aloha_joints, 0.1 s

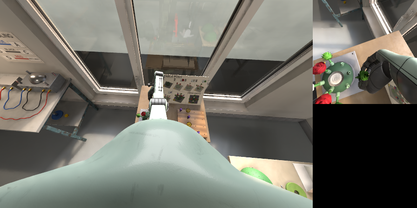R joints -2 41 40 11 -97 -33, 593 58 92, -71 -21 -68, 48 57 -67, 32, tips 19 29 148, 31 79 150, 8 80 149, -14 52 67. Torso joints 764. Base. Camera 97 4 943, 49 3 -87, 6 -100 0
[-0.032, 0.717, 0.698, 0.190, -1.693, -0.575, 0.28, 0.019, 0.029, 0.148, 0.031, 0.079, 0.150, 0.008, 0.080, 0.149, -0.014, 0.052, 0.067, 0.764, 0.000, 0.000, 0.000]

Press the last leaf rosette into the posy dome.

[-0.063, 0.738, 0.640, 0.213, -1.675, -0.588, 0.15, 0.023, 0.063, 0.137, 0.029, 0.062, 0.144, 0.007, 0.066, 0.144, -0.013, 0.052, 0.067, 0.764, 0.000, 0.000, 0.000]
